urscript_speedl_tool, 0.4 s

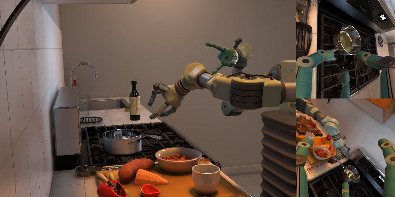R 297 71 1563, -68 11 -73, -74 -10 67, 142, tips 0 -82 147, 71 41 147, -71 41 147. L 22 258 1391, -63 62 47, -47 -78 41, 56, tips 0 36 146, 32 -18 147, -31 -18 146. Camera 1386, 0 15 99, 100 3 0

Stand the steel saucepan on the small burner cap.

speedl(in_tool([0.000, 0.001, 0.000, 0.00, 0.00, 0.00]), a=5) # right
rq_move(0) # right
set_thumb([0.000, 0.000, 0.000]) # right
set_index([0.000, 0.000, 0.000]) # right
set_middle([0.000, 0.000, 0.000]) # right
speedl(in_tool([-0.001, -0.005, -0.011, 0.00, 0.00, 0.00]), a=5) # left
rq_move(154) # left
set_thumb([0.000, 0.000, 0.000]) # left
set_index([0.000, 0.000, 0.000]) # left
set_middle([0.000, 0.000, 0.000]) # left
